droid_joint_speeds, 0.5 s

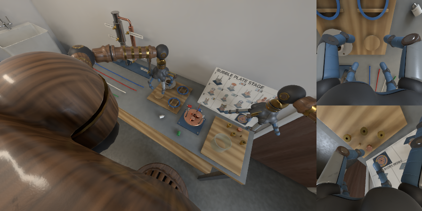R joints 45 81 -97 98 80 -84 47, 698 -211 943, 0 0 -100, 99 14 0, 44, tips 0 -32 179, 146 0 158, 0 31 179, -146 0 158. L joints 70 82 -99 108 80 -84 88, 618 424 948, 0 0 -100, -65 -76 0, 117, tips 0 68 179, 68 0 179, 0 -68 179, -68 0 179. Torso joints 376. Camera 95 45 1609, 45 35 -82, 61 -79 0

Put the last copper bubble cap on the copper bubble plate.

[-0.01, -0.05, -0.03, -0.03, -0.05, 0.02, 0.03, 0.77, 0.000, 0.000, 0.000, 0.000, 0.000, 0.000, 0.000, 0.000, 0.000, 0.000, 0.000, 0.000, 0.00, 0.00, 0.00, 0.00, 0.00, 0.00, 0.00, 0.40, 0.000, 0.000, 0.000, 0.000, 0.000, 0.000, 0.000, 0.000, 0.000, 0.000, 0.000, 0.000, 0.000]
